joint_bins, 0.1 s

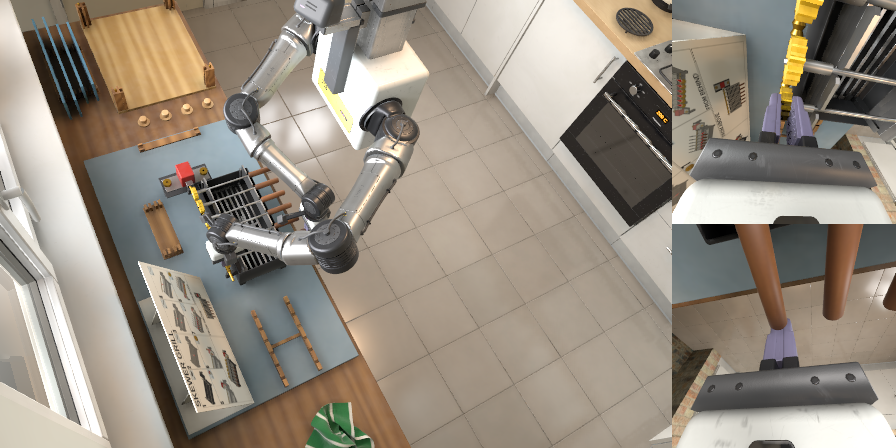R joints 72 -23 -107 87 -107 80 -66, 253 241 970, 0 0 -100, 0 -100 0, 0. L joints 93 40 -122 95 90 -60 -35, 533 240 989, 0 0 -100, -100 0 0, 12. Torso joints 466. Base. Camera 757 857 2454, -34 -35 -87, -87 46 16

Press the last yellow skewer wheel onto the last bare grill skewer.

129 128 127 127 127 128 127 0 128 129 128 129 129 127 128 0 128 128 128 128
